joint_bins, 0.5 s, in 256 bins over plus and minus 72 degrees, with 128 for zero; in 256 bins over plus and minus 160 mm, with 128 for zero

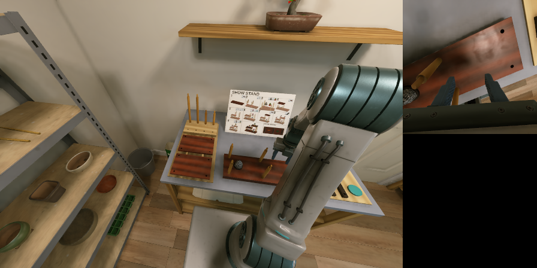R joints 13 21 -12 120 1 41 -6, 437 -179 135, -4 -5 -100, -32 -94 6, 54. Torso joints 529. Base. Camera 3 162 721, 68 10 -73, 15 -99 0

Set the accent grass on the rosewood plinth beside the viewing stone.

146 152 124 95 134 134 121 125 128 128 128 128
